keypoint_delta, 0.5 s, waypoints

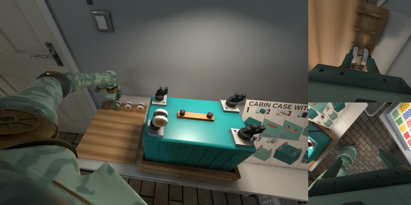R 515 124 -56, 0 100 0, 79 0 -62, 110. L -246 592 572, 0 100 0, 12 0 99, 37. Base. Head 38 45. Camera 624, 0 71 71, 100 0 0

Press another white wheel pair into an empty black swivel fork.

R500500500 L514449491499500491502500510 B500500500
